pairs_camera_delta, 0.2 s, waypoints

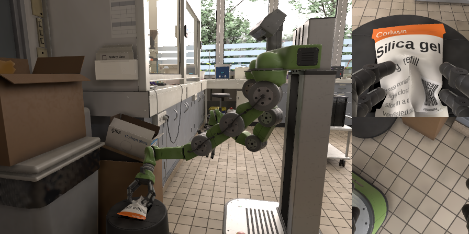R 180 232 1475, -29 96 -4, -36 -7 93, 126, tips 18 -74 147, 18 74 147, -18 74 147, -18 -74 147. L -169 388 1059, -18 78 -60, -97 -5 23, 50, tips 18 41 147, 18 -25 147, -18 -39 147, -18 46 146. Camera 993, -1 -98 -18

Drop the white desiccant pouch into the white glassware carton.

R: position x=+0 y=+0 z=+0 rotation rx=+0.1 ry=+0.0 rz=+0.0 | L: position x=+4 y=+5 z=-1 rotation rx=-0.2 ry=+0.2 rz=-1.1 grip=-19 thumb thumb_x=+0 thumb_y=-11 thumb_z=+0 index index_x=+0 index_y=+10 index_z=+0 middle middle_x=+0 middle_y=+12 middle_z=+0 ring ring_x=+0 ring_y=-12 ring_z=+0
